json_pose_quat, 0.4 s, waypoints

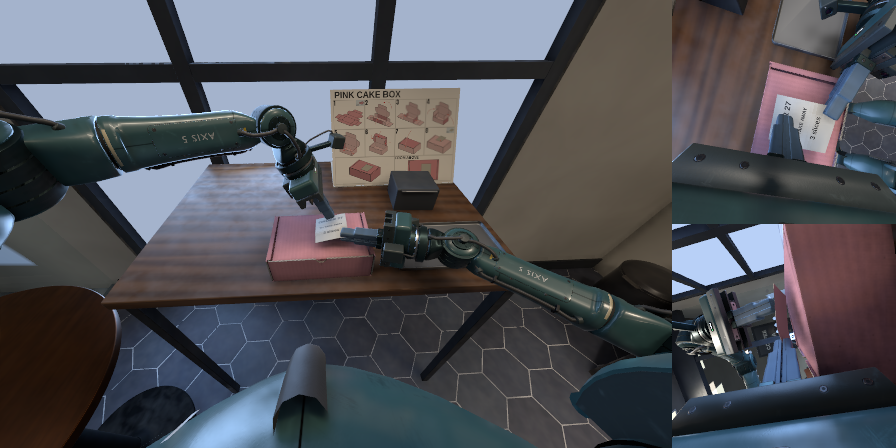R 437 -66 936, 34 94 -7, -4 -6 -100, 0. L 501 -33 947, 2 -41 -91, -100 3 -3, 0. Base. Head -6 42. Camera 113 -9 1262, 74 -8 -67, -11 -99 0
{"right": {"position": [0.437, -0.066, 0.936], "rotation": [0.673, -0.718, 0.133, -0.115], "gripper": 0.000}, "left": {"position": [0.501, -0.033, 0.947], "rotation": [0.141, 0.680, -0.702, 0.157], "gripper": 0.000}, "base": [0.000, 0.000, 0.000], "head": [-0.106, 0.732]}

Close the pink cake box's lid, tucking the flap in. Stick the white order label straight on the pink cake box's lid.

{"right": {"position": [0.441, -0.065, 0.933]}, "left": {"position": [0.501, -0.038, 0.920], "rotation": [0.141, 0.680, -0.702, 0.158]}}
